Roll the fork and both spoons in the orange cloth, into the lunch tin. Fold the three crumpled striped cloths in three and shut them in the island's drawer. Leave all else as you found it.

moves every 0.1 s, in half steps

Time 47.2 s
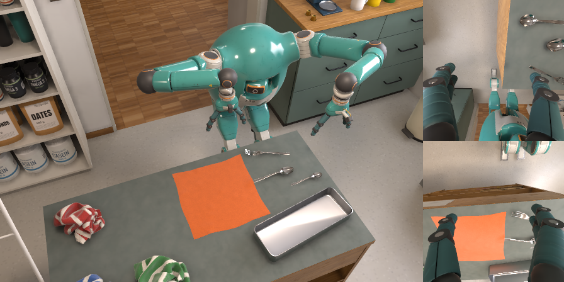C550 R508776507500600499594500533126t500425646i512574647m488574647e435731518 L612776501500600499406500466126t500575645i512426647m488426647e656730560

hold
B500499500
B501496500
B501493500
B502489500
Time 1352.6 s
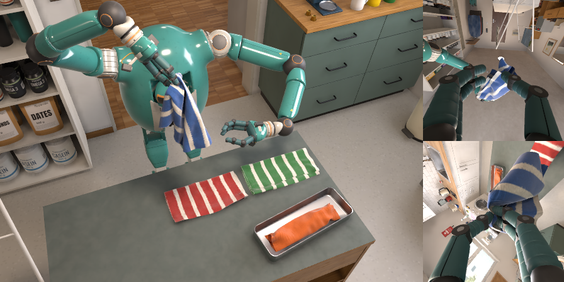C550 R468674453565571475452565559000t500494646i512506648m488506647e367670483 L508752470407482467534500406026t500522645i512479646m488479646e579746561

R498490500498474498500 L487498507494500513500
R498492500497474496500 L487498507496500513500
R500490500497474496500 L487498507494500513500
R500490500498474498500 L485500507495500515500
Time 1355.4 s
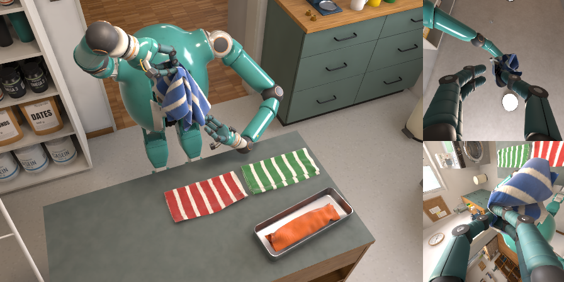C550 R468662455559567544434572479000t500494646i512506648m488506647e405674477 L489747477437426478533500406026t500522645i512479646m488479646e560782556

hold
hold
hold
hold
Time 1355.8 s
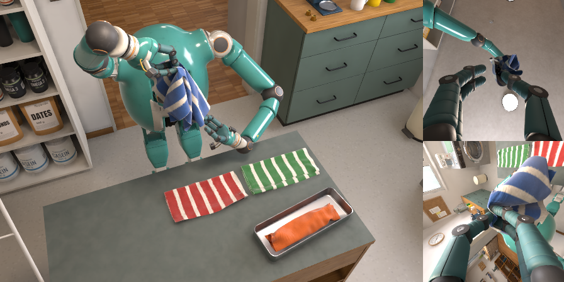C550 R468662455559567544434572479000t500494646i512506648m488506647e405674477 L489747477437426478533500406026t500522645i512479646m488479646e561782556

R502502502
hold
R500500500
hold
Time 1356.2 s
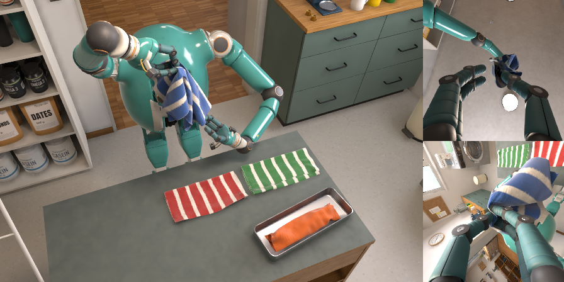C550 R468663456559567544434572479000t500494646i512506648m488506647e405674477 L489747477437426478533500406026t500522645i512479646m488479646e561782556

hold
hold
hold
hold
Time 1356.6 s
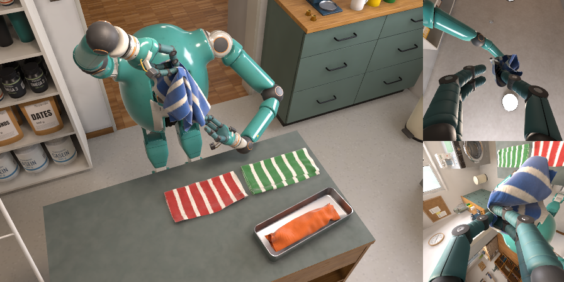C550 R468663456559567544434572479000t500494646i512506648m488506647e405674477 L489747477437426478533500406026t500522645i512479646m488479646e561782556

hold
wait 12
L492486500499500504500
L485472497497500507500
L482468493497500507500
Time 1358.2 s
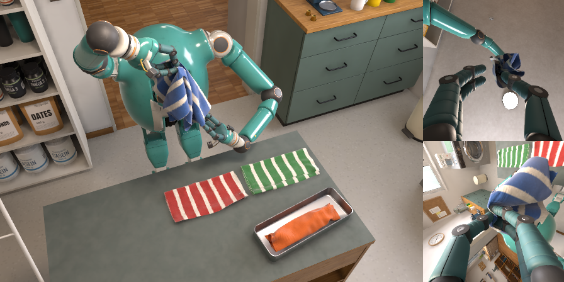C550 R468663456559567544434572479000t500494646i512506648m488506647e405674477 L487743477439424479533500406026t500522645i512479646m488479646e559783555

L484468493499500506500
L485468495499500506500
L485468495497500507500
L483468495498500509500
